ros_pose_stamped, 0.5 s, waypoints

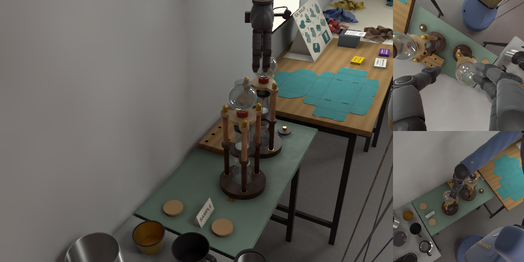R 569 -47 452, 2 0 -100, -43 90 0, 72, tips 0 -50 177, 15 44 178, -15 44 178. Base. Camera 163 998 946, 44 -70 -56, -87 -50 -7
pose: {position: {x: 0.5691, y: -0.0473, z: 0.4520}, orientation: {x: -0.218, y: 0.976, z: 0.001, w: 0.008}}
gripper: {position: 0.0719}
thumb: {thumb_x: 0.0000, thumb_y: -0.0503, thumb_z: 0.1767}
index: {index_x: 0.0152, index_y: 0.0440, index_z: 0.1782}
middle: {middle_x: -0.0152, middle_y: 0.0442, middle_z: 0.1781}
base: {forward: 0.0000, left: 0.0000, turn_left: 0.000}

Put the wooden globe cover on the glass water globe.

pose: {position: {x: 0.5307, y: -0.1614, z: 0.4332}, orientation: {x: -0.244, y: 0.970, z: 0.007, w: -0.003}}
gripper: {position: 0.0421}
thumb: {thumb_x: 0.0000, thumb_y: -0.0346, thumb_z: 0.1768}
index: {index_x: 0.0152, index_y: 0.0298, index_z: 0.1783}
middle: {middle_x: -0.0152, middle_y: 0.0299, middle_z: 0.1781}
